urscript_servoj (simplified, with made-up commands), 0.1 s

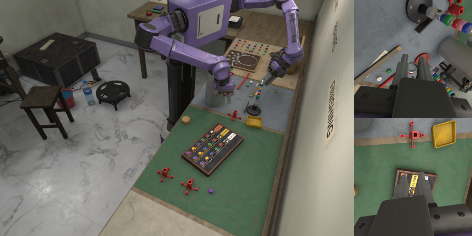R joints 119 59 48 113 -63 -62 -59, 499 -225 167, 17 22 -96, 82 51 26, 20. L joints 109 25 43 81 -7 -70 16, 505 91 135, -30 -43 -85, -33 -79 51, 20. Torso joints 803. Base. Camera 1038 -969 930, -56 44 -70, 63 78 -1
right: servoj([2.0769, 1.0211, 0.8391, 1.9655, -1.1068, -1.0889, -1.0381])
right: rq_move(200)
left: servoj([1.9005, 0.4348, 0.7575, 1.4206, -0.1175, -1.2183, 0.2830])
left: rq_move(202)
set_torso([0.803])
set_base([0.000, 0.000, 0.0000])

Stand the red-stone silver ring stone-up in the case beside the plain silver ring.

right: servoj([2.0956, 0.9625, 0.9101, 2.1307, -1.2029, -1.0094, -0.9471])
left: servoj([1.9215, 0.4187, 0.7256, 1.4432, 0.1151, -1.2530, 0.6446])
left: rq_move(255)
